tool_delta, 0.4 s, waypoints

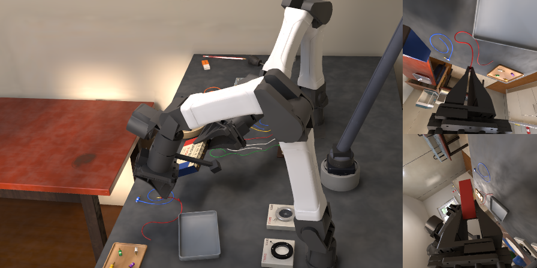R -65 826 1244, -80 38 -46, 45 89 -5, 21. L -149 857 1082, -39 91 14, -5 12 -99, 5. Camera 1764, -4 54 84, 100 7 0

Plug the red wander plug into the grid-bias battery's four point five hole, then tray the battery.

R475468560519491504491 L541484425515516489495
